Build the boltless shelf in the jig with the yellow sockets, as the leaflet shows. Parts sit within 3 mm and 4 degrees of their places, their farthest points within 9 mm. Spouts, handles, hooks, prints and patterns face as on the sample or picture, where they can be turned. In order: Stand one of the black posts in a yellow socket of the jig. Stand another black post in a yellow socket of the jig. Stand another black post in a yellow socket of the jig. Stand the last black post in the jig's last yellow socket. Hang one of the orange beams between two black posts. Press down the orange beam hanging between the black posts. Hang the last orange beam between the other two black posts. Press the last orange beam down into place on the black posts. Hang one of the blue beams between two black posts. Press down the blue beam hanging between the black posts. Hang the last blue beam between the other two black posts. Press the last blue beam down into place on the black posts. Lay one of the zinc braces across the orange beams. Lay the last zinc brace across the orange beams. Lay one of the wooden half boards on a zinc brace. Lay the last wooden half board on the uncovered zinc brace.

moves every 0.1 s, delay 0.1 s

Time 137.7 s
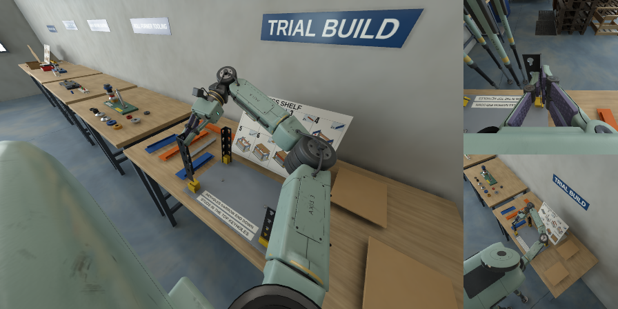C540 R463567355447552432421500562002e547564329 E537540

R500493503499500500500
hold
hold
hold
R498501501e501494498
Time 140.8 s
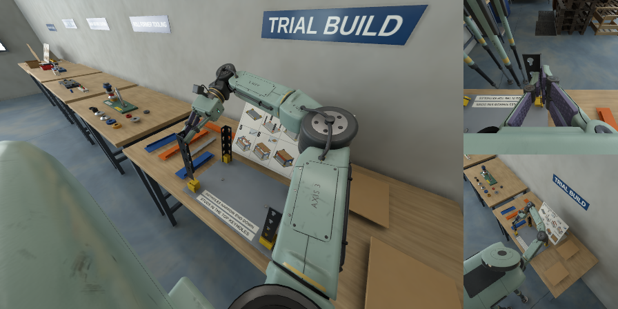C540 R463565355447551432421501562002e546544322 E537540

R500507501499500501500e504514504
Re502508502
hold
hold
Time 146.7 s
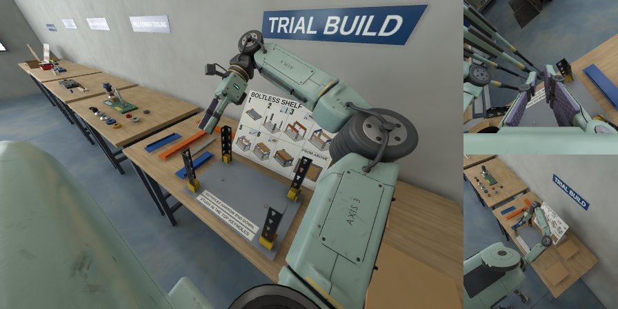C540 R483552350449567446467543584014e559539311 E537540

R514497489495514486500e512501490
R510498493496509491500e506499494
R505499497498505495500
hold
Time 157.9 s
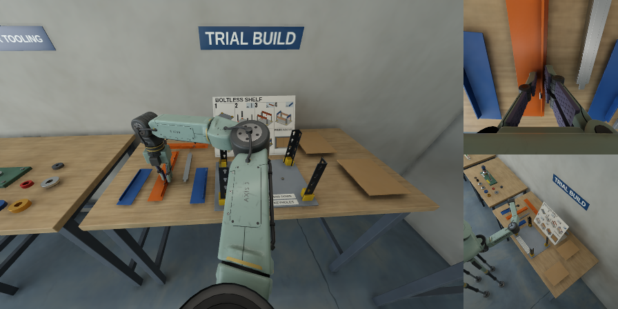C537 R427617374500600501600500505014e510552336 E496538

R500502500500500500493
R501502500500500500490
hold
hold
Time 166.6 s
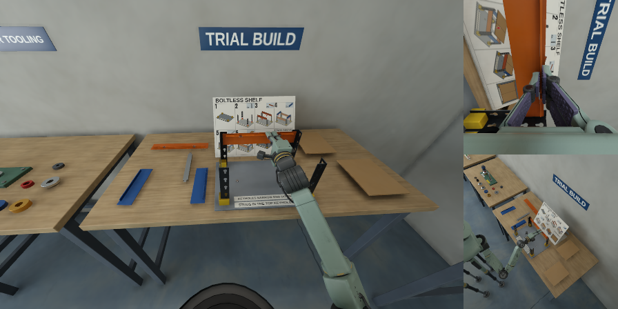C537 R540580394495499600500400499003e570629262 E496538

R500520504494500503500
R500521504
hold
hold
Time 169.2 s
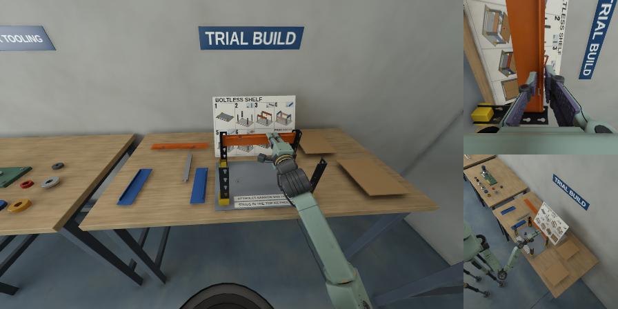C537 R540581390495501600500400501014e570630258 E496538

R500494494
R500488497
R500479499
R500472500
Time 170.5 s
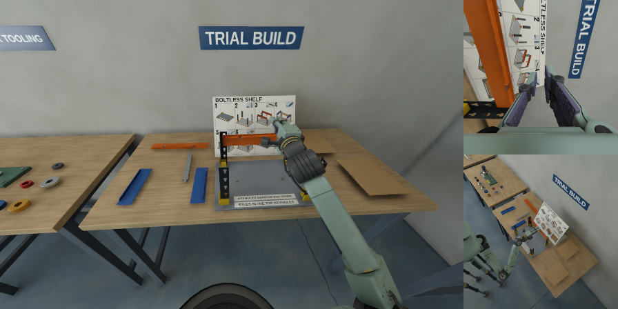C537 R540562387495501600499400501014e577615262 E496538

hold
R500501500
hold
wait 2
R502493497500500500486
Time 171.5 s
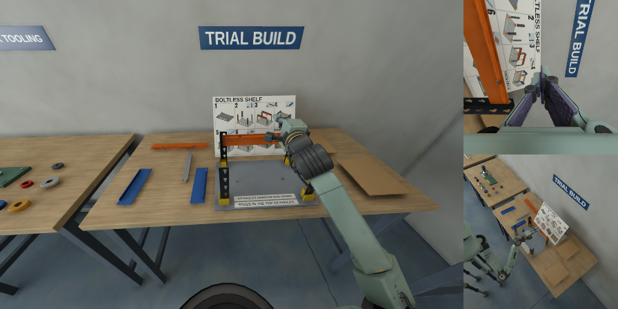C537 R543553384495501600500400501000e581608260 E496538

R515455484494502502500
R516460486488504504500
R516466489482506506500
R514477494478509506500
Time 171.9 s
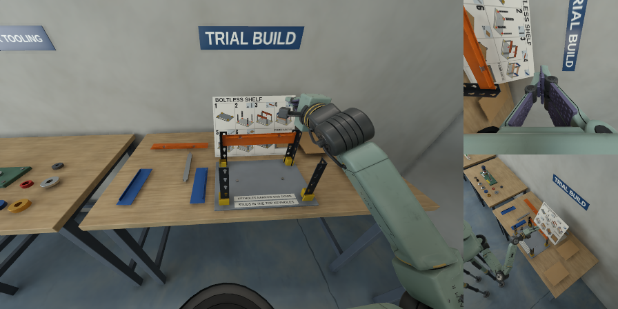C537 R549536378499517599506402517000e586584258 E496538

R512485498476513507500
R510497503477517506500
R509506508478520505500
R508517514481523503500
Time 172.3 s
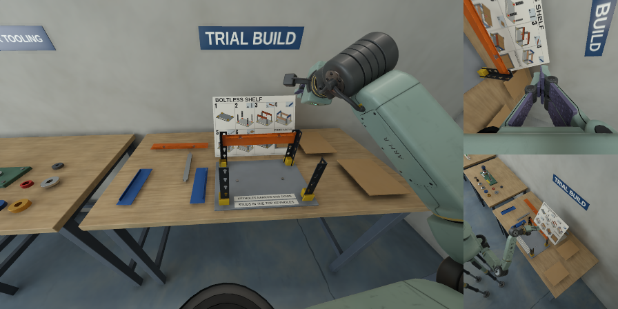C537 R554534379517548586522413545000e583557264 E496538

R507525519483526502500
R505533523487528501500
R504539526490528499500
R503543527494527498500
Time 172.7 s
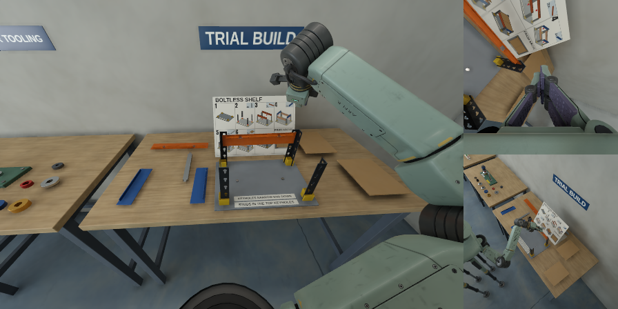C537 R556544386541564566540423550000e576545275 E496538

R502544527497526498500
R501542523499521498500
R500538517500515498500
R500533511500509499500
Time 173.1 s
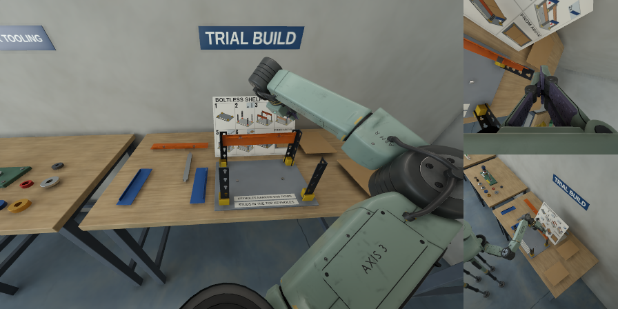C537 R557563396562565544553424537000e566542295 E496538

R500526506500504499500
R500518502
R500511500
R500505500
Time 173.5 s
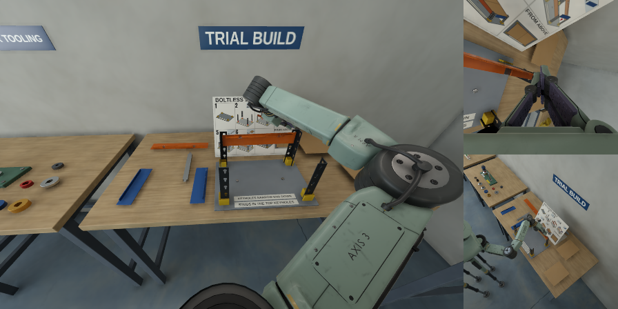C537 R557571398565564541554423535000e566545297 E496538

hold
hold
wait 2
R500504500
R500509501
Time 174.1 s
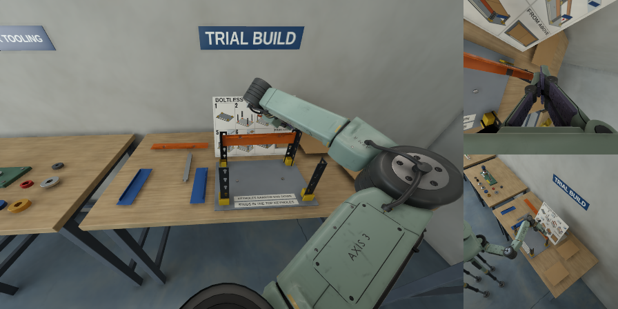C537 R557571398564564542554423535000e566545297 E496538

R500513501
R499515500
R500516500
R500518500
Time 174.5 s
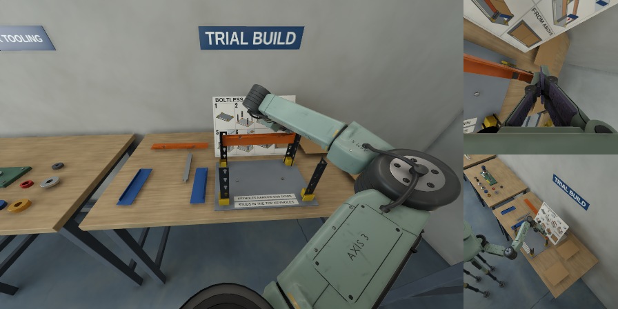C537 R557575399565563543553422534000e566547298 E496538

R500524500
R500527500
R501526501
hold
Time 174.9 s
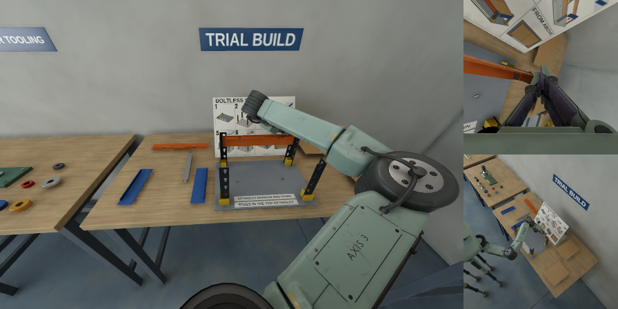C537 R557577399566561544552421532000e567548298 E496538

R502525502
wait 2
R502520502
R502514502
R502505502
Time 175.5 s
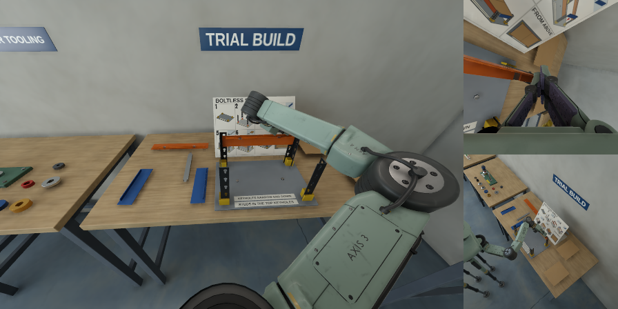C537 R557577399566561544552421532000e567548298 E496538

R502497502
R501492502
R501488500
R500490499
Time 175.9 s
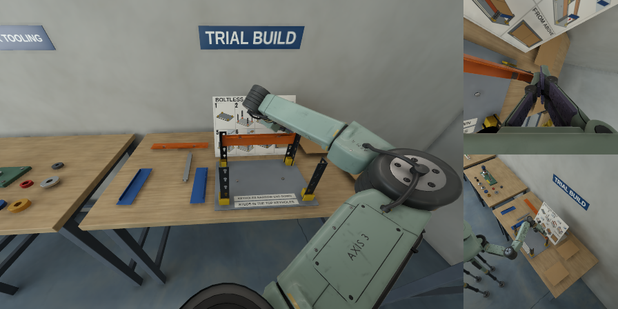C537 R557574398565564542554423535000e566545297 E496538

hold
hold
R500495501500500500514
R500487500
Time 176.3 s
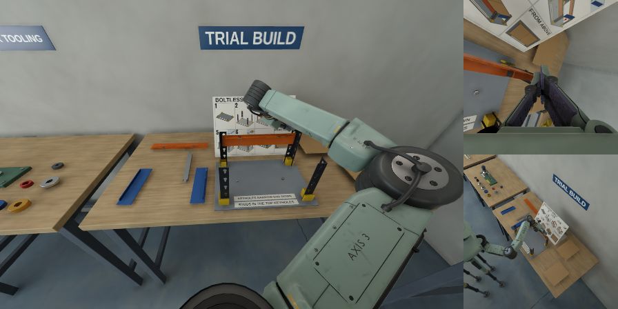C537 R557573398564564542554423535000e566545297 E496538

R500475500
R500465500e493488501
R500455501
R500451500
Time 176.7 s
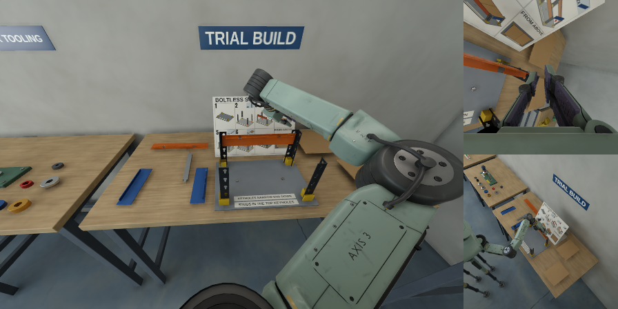C537 R557563398564564542554423535014e564541297 E496538

R500450500
R500453500
R500466500e490492506
R500477500e495502509
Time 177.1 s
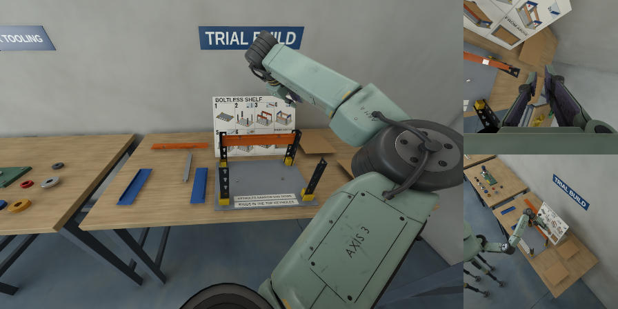C537 R557543398564565542554424535014e558533298 E496538

R501490500e499505507
hold
R500500500
hold
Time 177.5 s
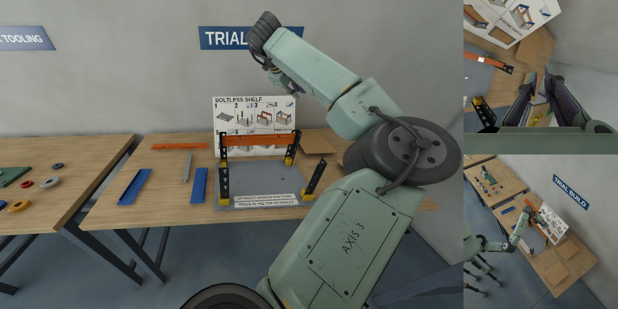C537 R557537398564564542554423535014e557534300 E496538

hold
B501502500
B504507500
B507512500
B510518500
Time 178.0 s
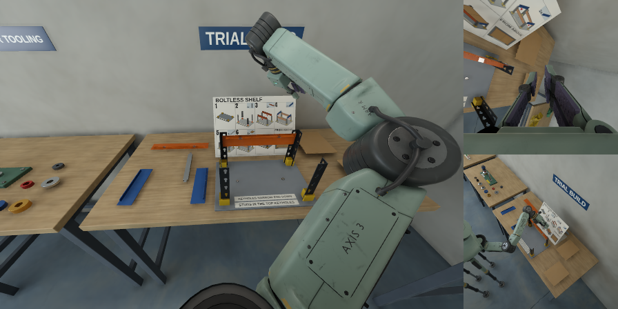C537 R557537398564564542554423535014e557534300 E496538

B512522500
B514527500
B516531500
B519535500
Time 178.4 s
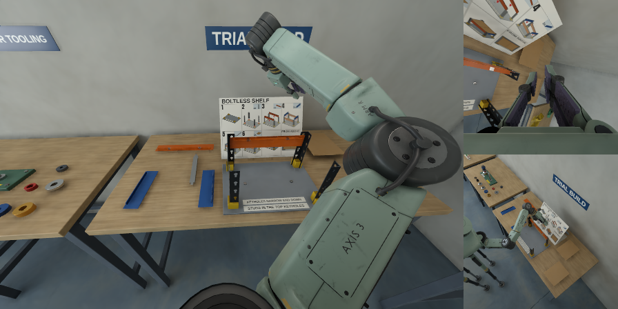C537 R557537398564564542554423535014e557534300 E496538

B521538500
B522540500
B522543500
B523544500
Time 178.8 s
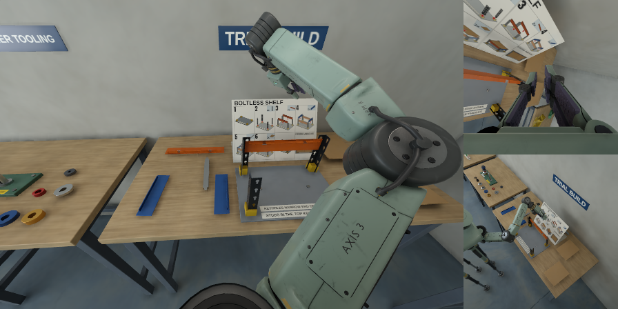C537 R557537398564564542554423535014e555534301 E496538

B524545501
B524545501
B524545500
B523544500
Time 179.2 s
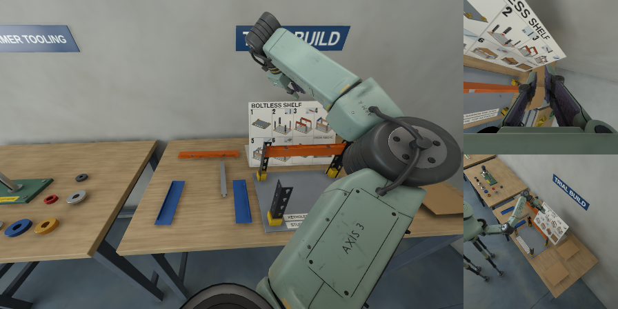C537 R557537398564564542554423535014e555534301 E496538

B523543500
B522540500
B521539500
B519536500
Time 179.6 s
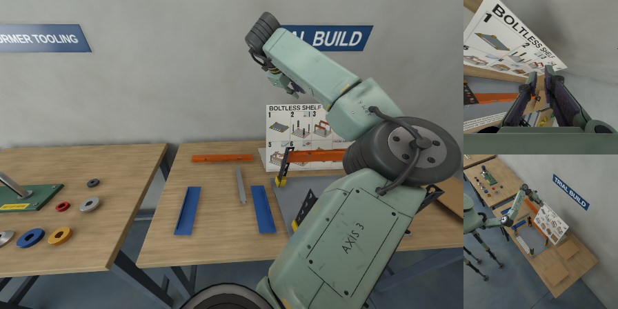C537 R557537398564564542554423535014e555534301 E496538

B517532500
B515527500
B512522500
B509518500
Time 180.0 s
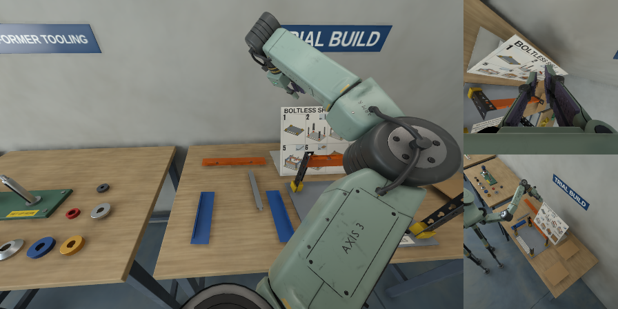C537 R557537398564564542554423535014e557534300 E496538

B507513500
B504508500
hold
hold
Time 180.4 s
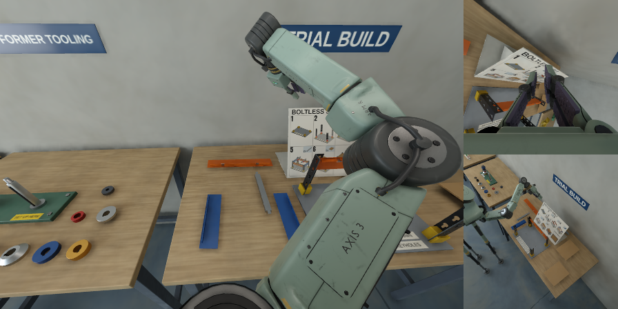C537 R557537398565564542554423535014e557534300 E496538

hold
hold
hold
hold
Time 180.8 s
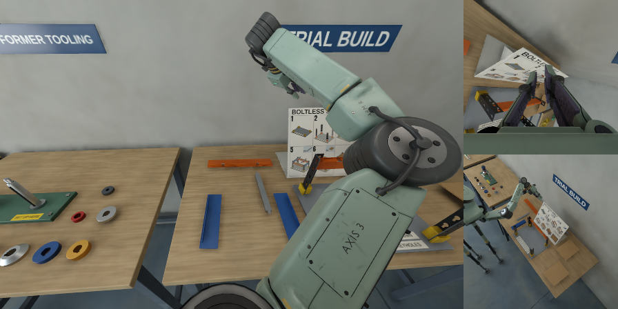C537 R557537398564564542554423535014e557534300 E496538

E499500
E487499
E461498
E428496
E403494
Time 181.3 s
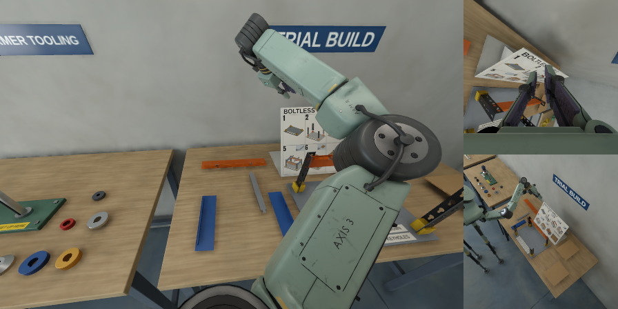C537 R537537404559564549549423541014e549534306 E489537

E397494
E414495
hold
hold
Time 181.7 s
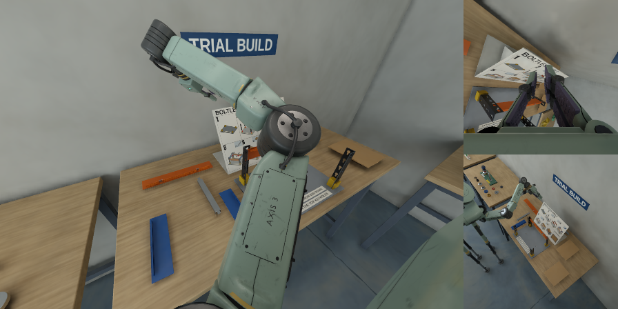C536 R471538407537564567531423556014e518534320 E467536

hold
hold
hold
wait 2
R497500495499499500500
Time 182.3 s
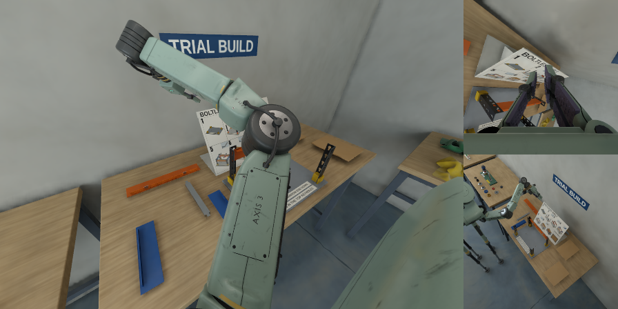C536 R466538406535564568529423557014e515534321 E466536

R493501490498498499500
R489501485494494498500
R487503484490490497500
R487504485486485497500
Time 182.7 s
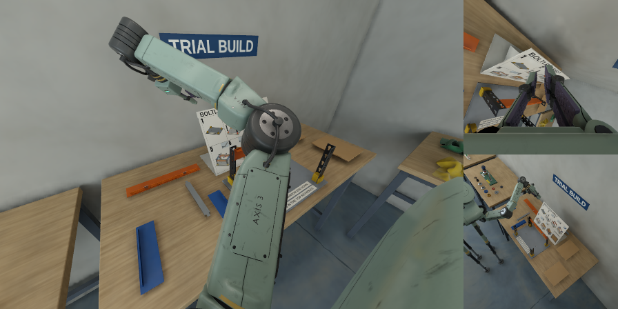C536 R462538401531569566522427565014e515533320 E466536

R487506487482482496500
R487507488479480496500
R486509488479479496500
R485511487478478497500
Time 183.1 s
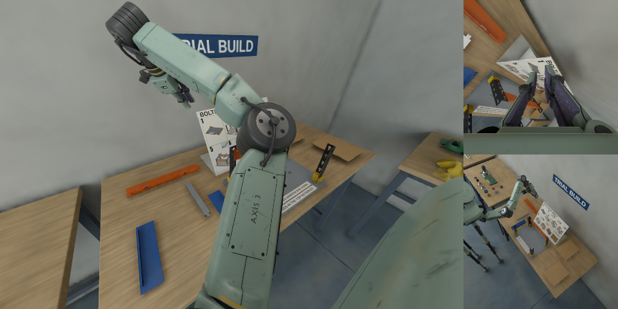C536 R456541395519584552498448585014e512534322 E466536

R484513487478478499500
R482515487478479500500
R480518486478479500500
R477520485479480501500e480503505
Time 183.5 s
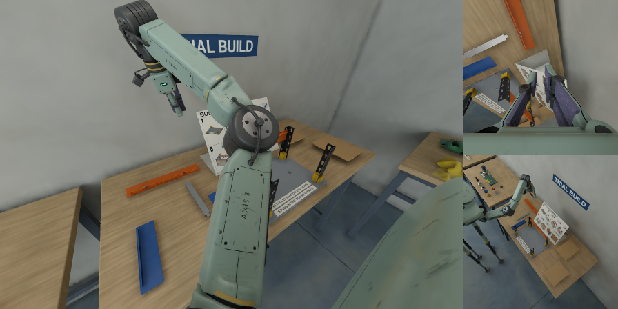C536 R449547390507596527469477592014e504537325 E466536

R475523483480482502500e482500503
R471527482484486502500e484505505
R468532481488489502500e487514509
R465535481492493502500
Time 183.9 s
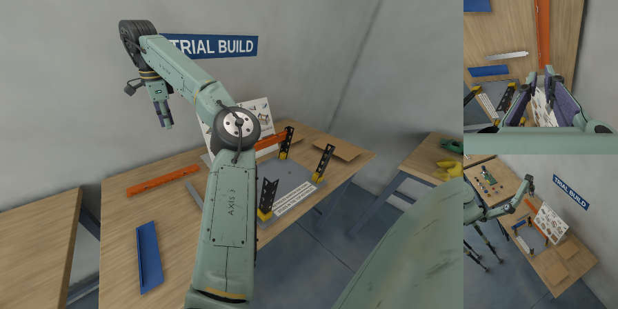C536 R437559382500600504449497586014e497539328 E466536

R465536481496497501500
R465537482
R467539483
R472542486
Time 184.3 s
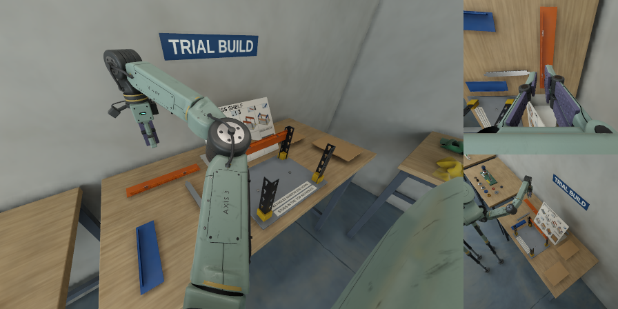C536 R422574375500600501447499585014e494547332 E466536

R479545490e500516506
R488547494e506511503
R495547497e509513503
R499544499
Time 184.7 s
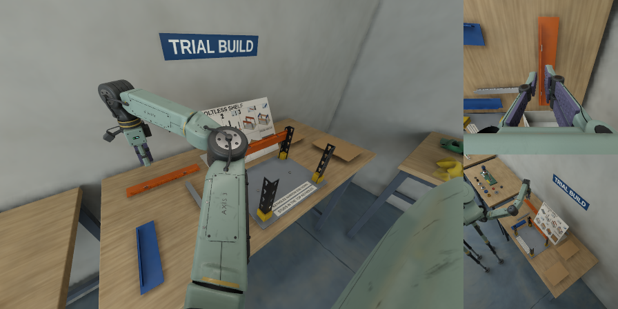C536 R416593372500600501447499585014e495553334 E466536

R499535500
R500526500
R500516500
R500507501
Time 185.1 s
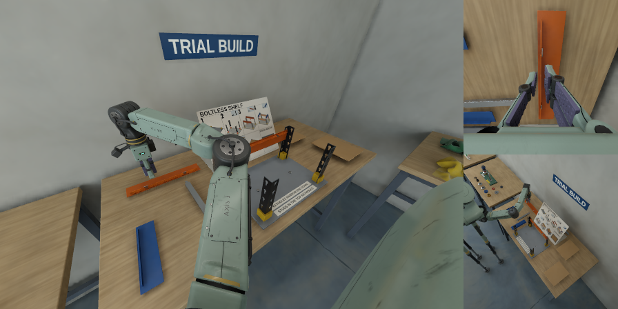C536 R416604372500600501447499585014e497557335 E466536

hold
R500500500
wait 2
R500505501
R500511501499500500500
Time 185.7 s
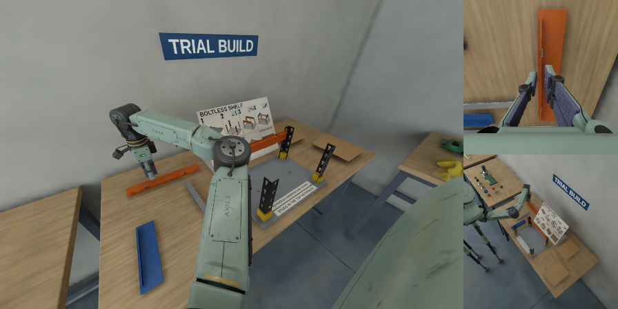C536 R416605372499600501447499585014e497558335 E466536

R500519501
R499522501
R500521500
R500518500
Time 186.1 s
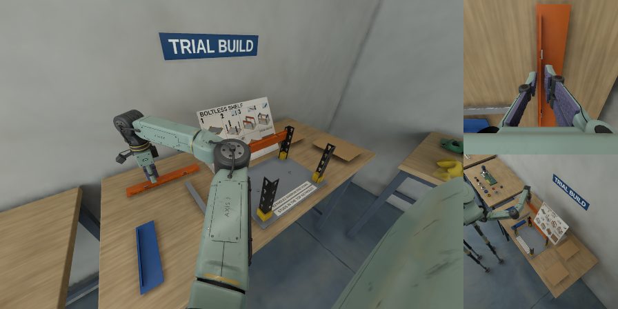C536 R416613372500600500447500585014e498563336 E466536

R500512500
R500508500
hold
hold
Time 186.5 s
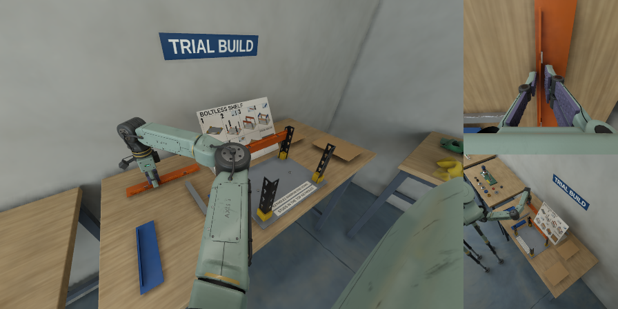C536 R416618372499600500447500585014e498564336 E466536

R500501500500500500486
hold
hold
R500501500
